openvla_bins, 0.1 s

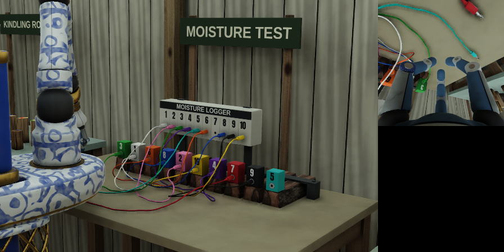R -402 76 2016, 5 90 43, -81 -21 54, 22, tips 0 -19 147, 17 10 147, -17 10 146. Base. Camera 1364, 1 -98 -18

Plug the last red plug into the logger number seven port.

114 133 127 119 116 126 41 128 128 128 128 128 128 128 128 128 128 128 128
